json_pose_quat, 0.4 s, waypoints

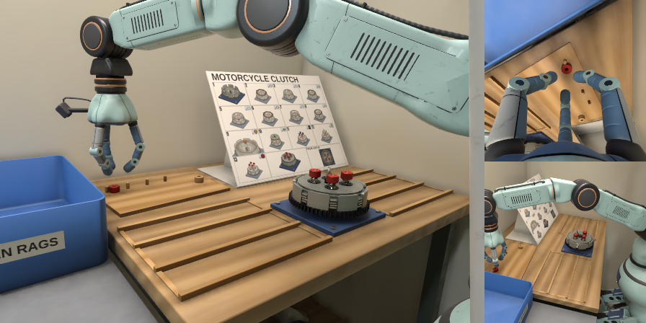R 537 377 65, -1 -1 -100, 69 -72 0, 30, tips 0 -23 146, 20 11 146, -20 12 146. Base. Camera -197 486 258, 85 -47 -24, -48 -88 4
{"arm": {"position": [0.537, 0.377, 0.065], "rotation": [0.000, 0.928, 0.372, -0.007], "gripper": 0.030, "thumb": [0.000, -0.023, 0.146], "index": [0.020, 0.011, 0.146], "middle": [-0.020, 0.012, 0.146]}, "base": [0.000, 0.000, 0.000]}

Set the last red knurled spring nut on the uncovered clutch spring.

{"arm": {"position": [0.540, 0.381, 0.021], "rotation": [-0.001, 0.925, 0.380, -0.003]}}
